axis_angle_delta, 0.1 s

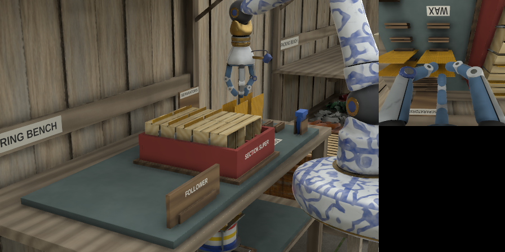R 485 -141 1030, 0 -2 -100, 51 86 -1, 18, tips 0 -17 147, 15 8 146, -15 9 147. Base. Camera -204 1318 1373, 50 -82 -27, -86 -51 -1

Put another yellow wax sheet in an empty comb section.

position: 0.1 -1.4 -0.9; rotation: -0.99 -0.15 0.02 0.3; gripper: 1.8; thumb: 0.0 0.0 0.0; index: 0.0 0.0 0.0; middle: 0.0 0.0 0.0
base: 0.0 0.0 0.0
